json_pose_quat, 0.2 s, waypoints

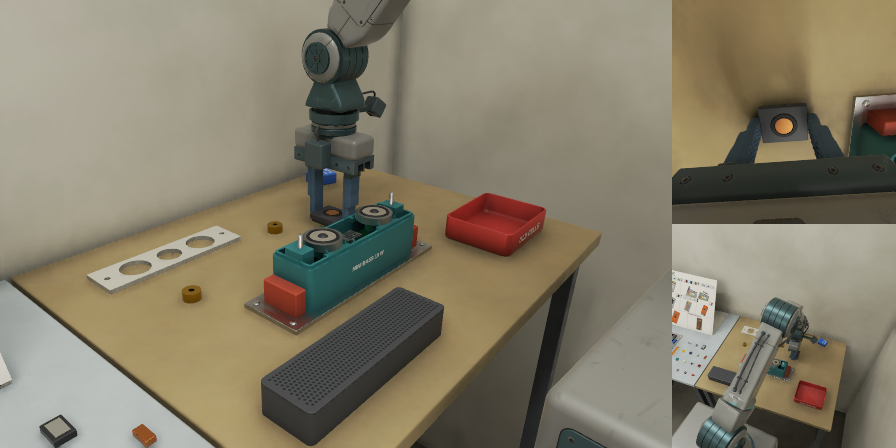R 609 -24 820, 0 0 -100, -99 -10 0, 52. Camera 70 514 1138, 64 -65 -41, -70 -71 2
{"arm": {"position": [0.609, -0.024, 0.820], "rotation": [0.003, 0.743, -0.670, 0.001], "gripper": 0.052}}

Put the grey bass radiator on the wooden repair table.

{"arm": {"position": [0.609, -0.023, 0.815], "rotation": [0.001, 0.743, -0.669, 0.004], "gripper": 0.044}}
